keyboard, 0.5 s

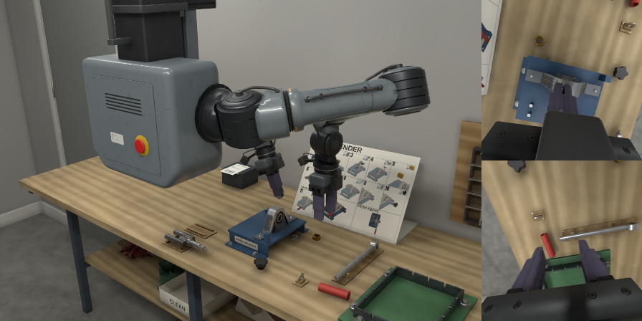R 220 608 1253, 0 100 0, 66 0 75, 52. L 105 647 1490, 27 93 -24, -61 -2 -79, 2. Base. Camera 818, -1 34 94, 100 3 0

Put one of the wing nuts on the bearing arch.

R> d1 L> d29 f13 w28 k2 q32 j13 x2
